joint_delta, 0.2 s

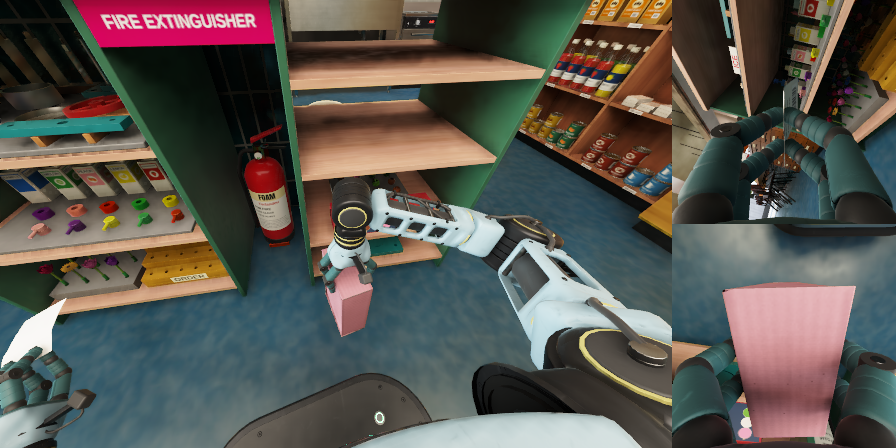R joints 59 46 -62 122 74 -105 -21, 389 -148 363, 0 0 -100, 0 100 0, 64, tips 18 -38 131, 19 42 132, -19 41 132, -19 -37 131. L joints -18 96 -49 129 -67 -91 154, 395 423 397, 95 27 17, 22 -15 -96, 0, tips 19 5 131, 19 -6 130, -19 -5 130, -19 7 130. Torso joints 120. Base. Head -20 45. Camera 128 -27 823, 66 -24 -71, -34 -94 0

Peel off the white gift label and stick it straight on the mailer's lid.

R503501504502506495501485t500514498i500474496m500479498r500523496 L507507493505503498502500t500492496i500514493m500513492r500486492 T525 B500500500
